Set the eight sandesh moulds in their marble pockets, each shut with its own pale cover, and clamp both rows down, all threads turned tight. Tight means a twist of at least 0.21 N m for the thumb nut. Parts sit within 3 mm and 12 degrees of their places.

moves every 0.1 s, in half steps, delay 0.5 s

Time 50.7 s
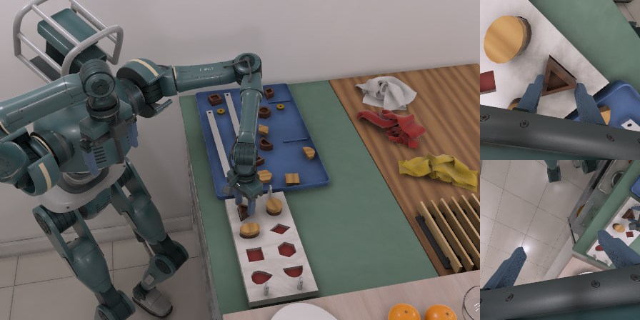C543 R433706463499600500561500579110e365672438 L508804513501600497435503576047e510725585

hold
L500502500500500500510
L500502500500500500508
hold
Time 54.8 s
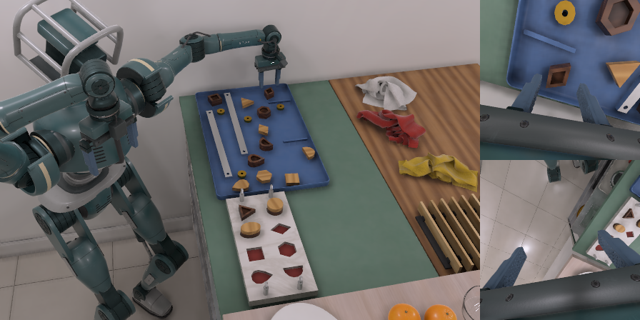C543 R433706463500600500561500579110e365672438 L532802674500600499405500469055e462744648

L502526499504502502500e505508497
L502528499
L500522500
hold
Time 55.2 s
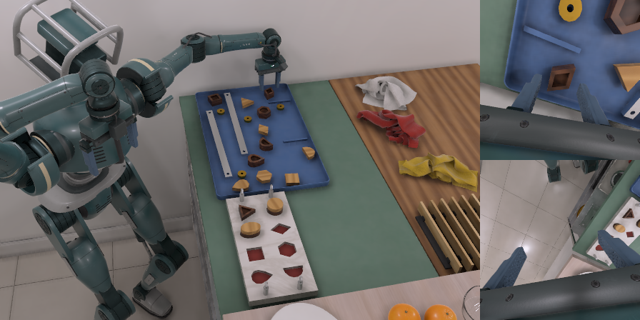C543 R433706463499600500561500579110e365672438 L533804674501600500405500468055e462744648

L500504500
hold
L500500500
L500500500500502500476
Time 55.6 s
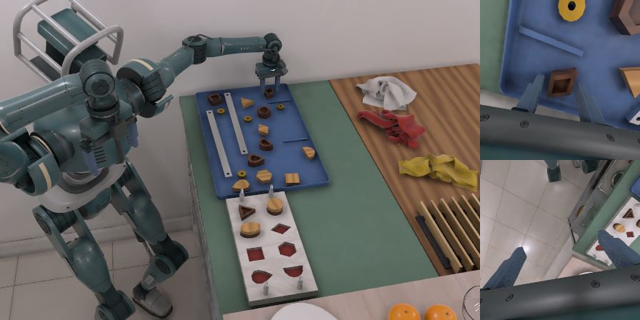C543 R433706463499600500561500579110e365672438 L533809674499600501405500469048e463745647

hold
L500500500500500500500
hold
hold
